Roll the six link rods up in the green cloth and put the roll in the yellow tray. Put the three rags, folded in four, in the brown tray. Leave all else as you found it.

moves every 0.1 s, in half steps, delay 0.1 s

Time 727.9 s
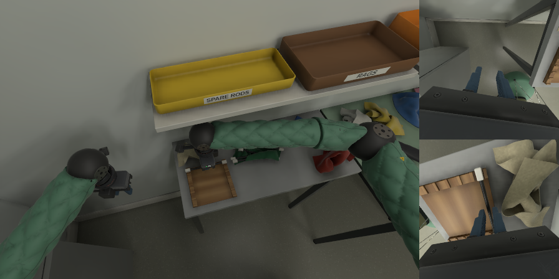C558 R495679330500600500477500597017e621627324 L425664299500600500600500504034e379625183

R511478502
R520486504e507496501
R530490508500502500500e517498502
R548494512500506500500e533504502
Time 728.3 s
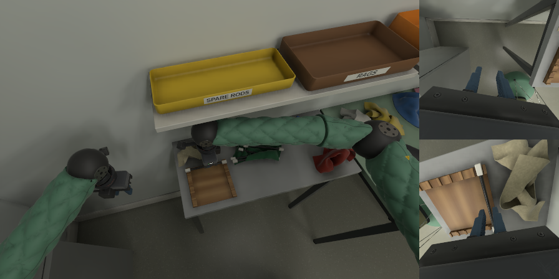C558 R498676332500600500477500597017e625625324 L425664299500600500600500504034e379624183

R561496518500508500500e547506501
R575494523500508500500e558504500
R584494528500508500500e567508499
R589494529500510500500e572510496
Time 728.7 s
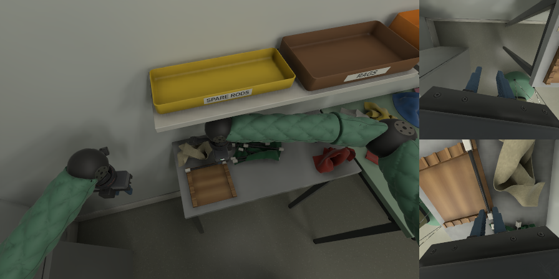C558 R508675335500600500481500598017e635625324 L425664299500600500600500504034e379625183

R593496530500512500500e575508493
R591496529500512500500e574506490
R589496529500512500500e567504489
R578496526498512499500e559504493
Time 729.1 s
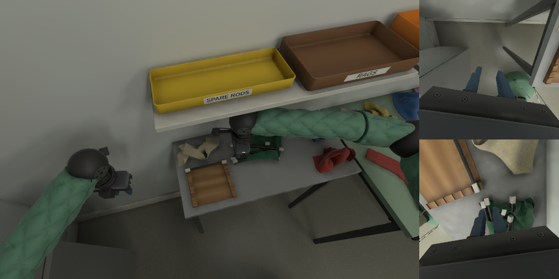C558 R529675342500600500490499600017e656625322 L425664299500600501600500504034e379625183

R573496523498512499500
R564500521500510500500
R558504518502510501500
R554508517500510503500
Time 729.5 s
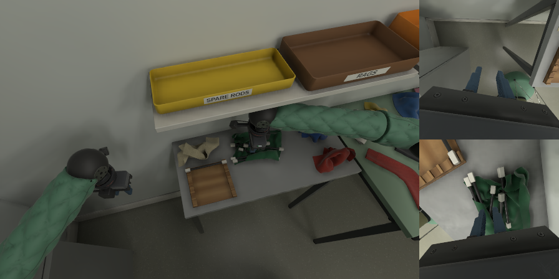C558 R543675347500600500498500600017e668626319 L425664299500600501600500504034e379625183

R554510517500512503500
R548510515499512504500
R544510514500510506500e530510489
R536510510500508503500
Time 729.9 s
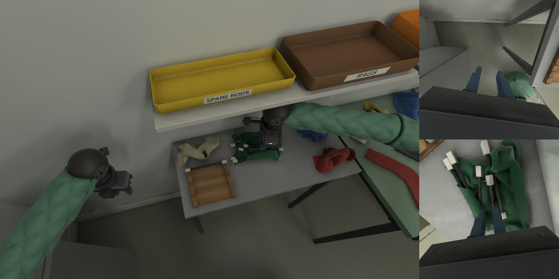C558 R553678351497600500506500600017e678628316 L425664299500600501600500504034e379625182

R528506508500506503500
R516502503
R507500501500502500500
hold
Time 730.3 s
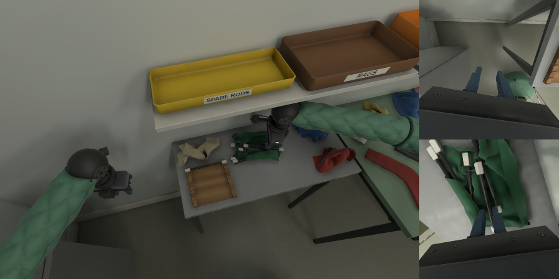C558 R558679352495600500510500600017e681629315 L425664299500600501600500504034e379625182

hold
R511500496
R521502497
R530504496
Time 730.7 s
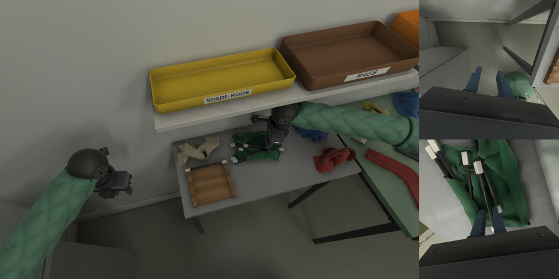C558 R559680352496600500510500599017e683629314 L425664299500600500600500504034e379625183

R530504496
R525506495
R518506497
R510506498
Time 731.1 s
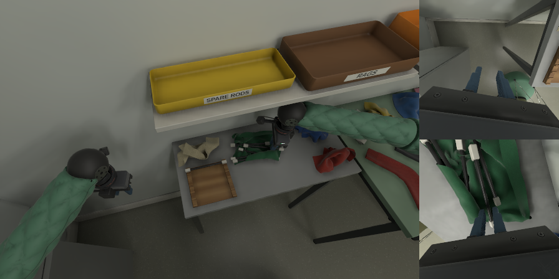C558 R564681352496600500510500599017e686630313 L425664299500600501600500504034e379625183

R506508500
R504510498
R504510498
R501508498
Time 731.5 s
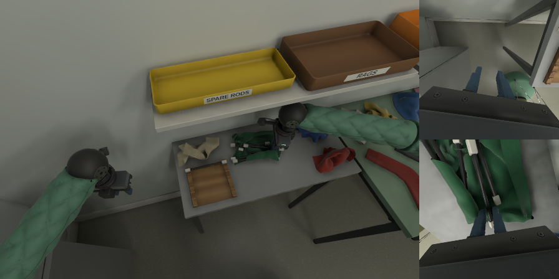C558 R565683352496600500510500599017e687631312 L425664299500600500600500504034e379625182

R501506498
hold
hold
R501498498502500501484
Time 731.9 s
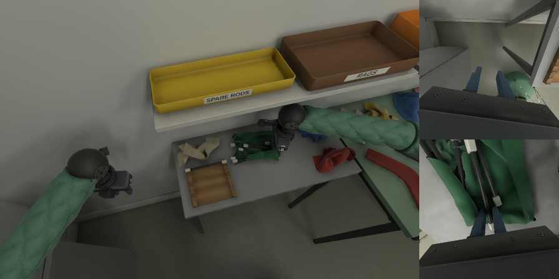C558 R565685352496600500510500599017e687632312 L425664299500600500600500504034e379625183

hold
hold
hold
hold
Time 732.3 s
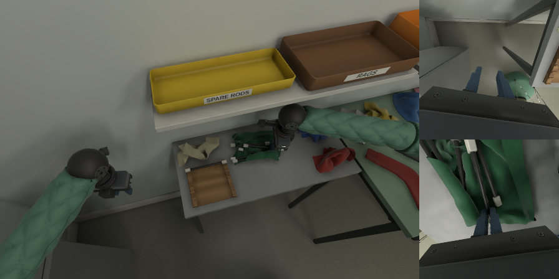C558 R565685352495600501510500599007e688632312 L425664299500600500600500504034e379625183

hold
hold
R503490500498498499500
R503484500500496497500
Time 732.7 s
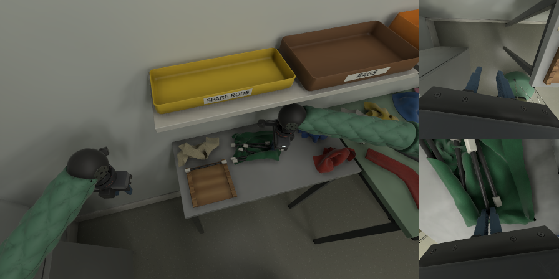C558 R565685352496600501510500599007e687632312 L425664299500600500600500504034e379625183

R503478500500496497500
R501476498500494497500
R503474500500494497500e486482507
R503476500500494497500e486482507
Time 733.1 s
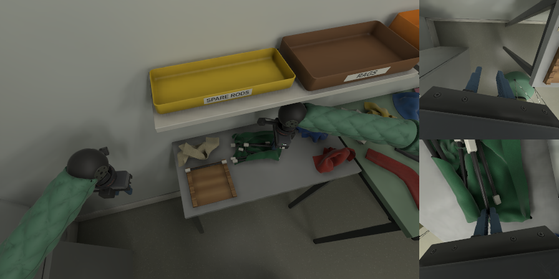C558 R565681352498600500506500600007e686629313 L425664299500600500600500504034e379625183

R503480500500496497500e486492507 Le502494513
R501484498500496497500
R501488498
hold
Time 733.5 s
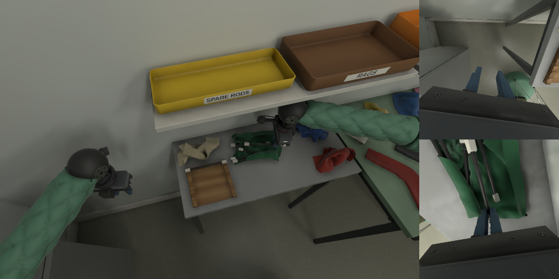C558 R565678352500600500503500600007e686627313 L425664299500600501600500504034e379624182

R501496498
hold
hold
hold
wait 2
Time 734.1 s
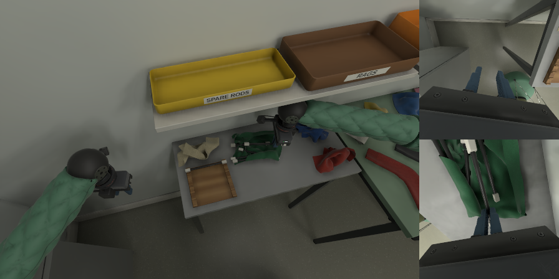C558 R565678352500600500503500600007e685627313 L425664299500600500600500504034e379624182

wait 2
R498494496
R494490492
R489486491
R488486490
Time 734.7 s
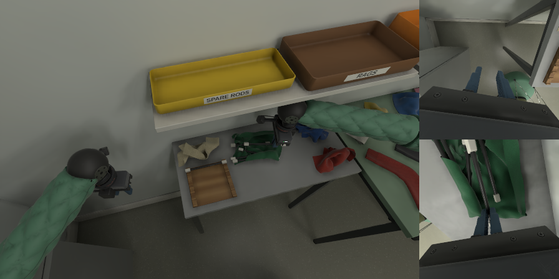C558 R564677351500600500503500600007e684626313 L425664299500600500600500504034e379624182

R486488488
R485490487
R479494484500498500500
R473496482500496500500
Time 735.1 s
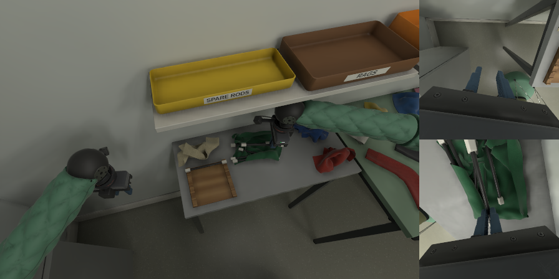C558 R560675349500600500503500600007e682626315 L425664299500600500600500504034e379624182

R463498479500494500500
R456498475500490500500
R447498473500488500500
R441496470502486501500e443502520
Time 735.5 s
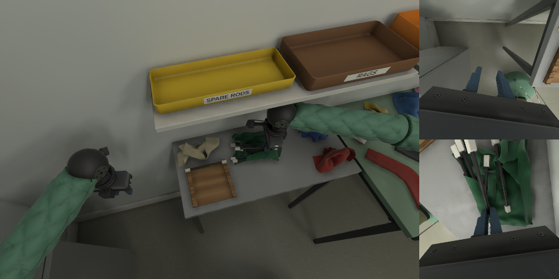C558 R552675345500600500497500600007e674626317 L425664299500600500600500504034e379624182

R440496469502486501500e439500519
R438496468500484500500e436502519
R434500466499484502500e432506518
R434500469499486502500e430506516
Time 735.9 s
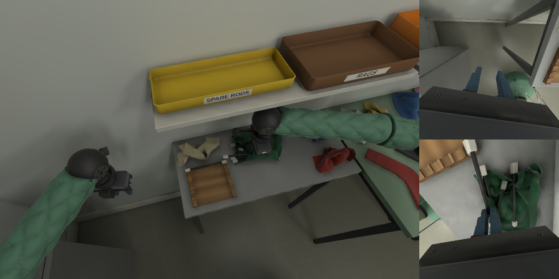C558 R539675339500600500487500599007e662625321 L425664299500600500600500504034e379624182

R440498472502488501500e433506513
R441498473502490501500e437508512
R446498477500492500500e438506510
R449498480500494500500e440506509
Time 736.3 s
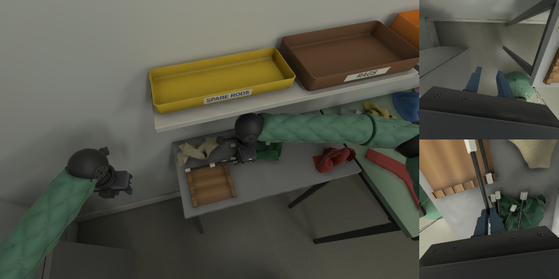C558 R527675334500600500479500598007e653625323 L425664299500600500600500504034e379624183

R455498482e447506507
R456502483e448508505
R458504485
R458508485
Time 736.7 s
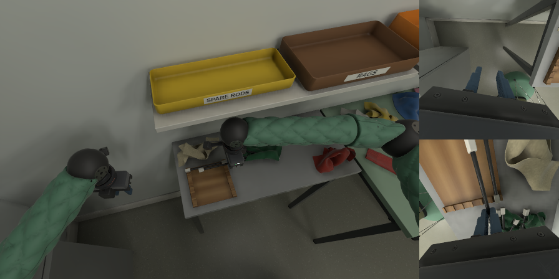C558 R517676330500600500477500597007e643625324 L425664299500600500600500504034e379624183

R462510489
R467510490
R475508492
R484508494
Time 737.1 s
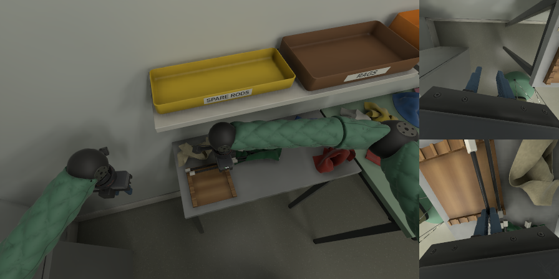C558 R508678328500600500477500597007e635627324 L425664299500600500600500504034e379624183

R493508496
R500508497
R501508498
R503508500
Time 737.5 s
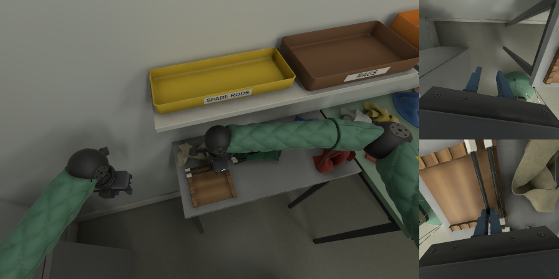C558 R506681327500600500477500597007e632629324 L425664299500600500600500504034e379624183

R501506498
R501504498500500500510
hold
hold
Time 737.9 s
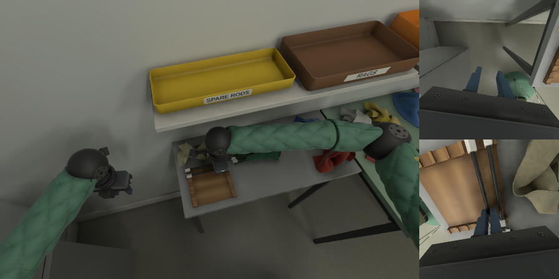C558 R506683327500600500477500597016e632630324 L425664299500600501600500504034e379624183

hold
hold
hold
R504488498
R506480500
